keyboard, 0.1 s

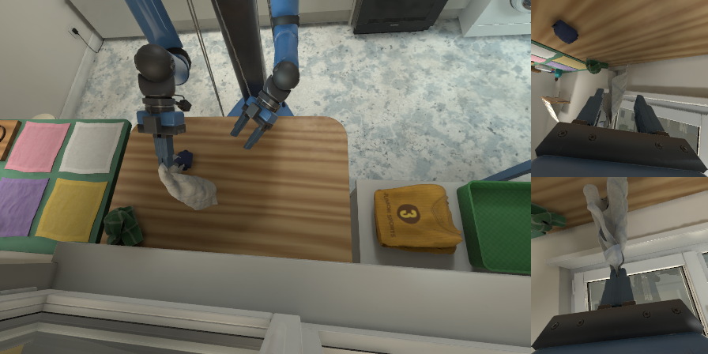R -312 518 224, -11 61 -78, 99 0 -14, 2. L -152 650 347, -65 47 -60, 67 -2 -74, 54. Base. Camera 1028, -11 94 32, 99 12 0

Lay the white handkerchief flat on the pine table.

R> e2 L> a10 r1 s1 k1 q2 j1
